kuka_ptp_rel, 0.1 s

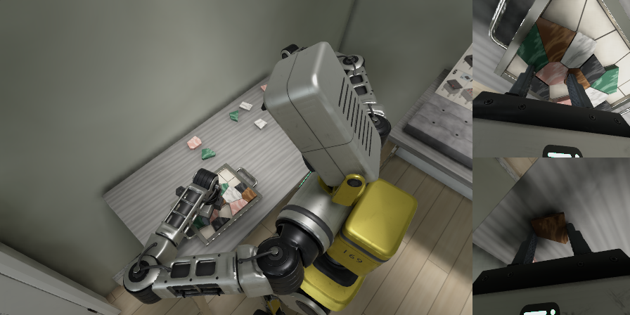R joints 84 60 -106 52 101 -72 112, 479 -536 824, 0 0 -100, -85 53 0, 53. L joints 70 42 -88 121 -108 88 -83, 344 129 838, -1 0 -100, 32 -95 0, 59. Torso joints 389. Base. Camera 16 412 1766, 35 -46 -82, -79 -62 0

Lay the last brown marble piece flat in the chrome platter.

R: PTP_REL {A1 0.28, A2 0.16, A3 0.04, A4 0.25, A5 -0.13, A6 -0.26, A7 0.20}
R: GRIP(43.4)
L: PTP_REL {A1 0.20, A2 0.04, A3 0.16, A4 0.16, A5 0.27, A6 0.20, A7 0.07}
